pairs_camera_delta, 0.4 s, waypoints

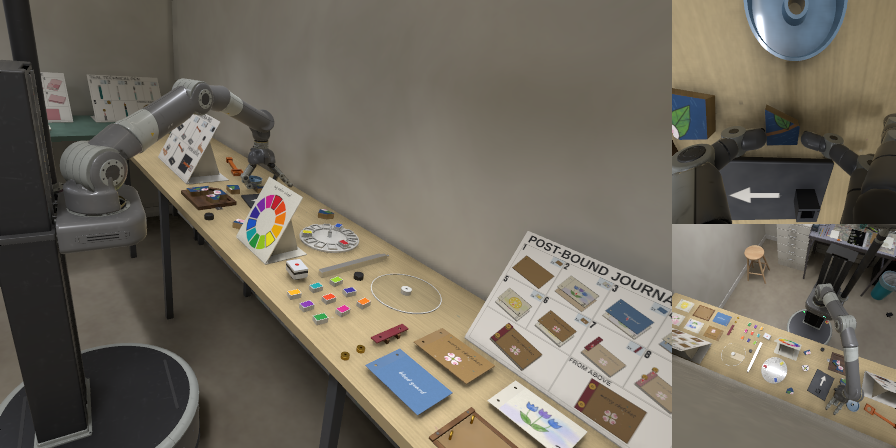R -320 -157 1790, -7 90 42, 87 -15 47, 41, tips 0 -33 158, 30 125 157, 0 31 160, -30 121 160. Base. Camera 625, 12 -91 -40

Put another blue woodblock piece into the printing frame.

position x=+0 y=+0 z=+0 grip=-23 thumb thumb_x=+0 thumb_y=+11 thumb_z=+0 index index_x=+0 index_y=+1 index_z=+0 middle middle_x=+0 middle_y=-11 middle_z=+0 ring ring_x=+0 ring_y=+4 ring_z=-3 | base forward=+0 left=+0 turn_left=+0.1
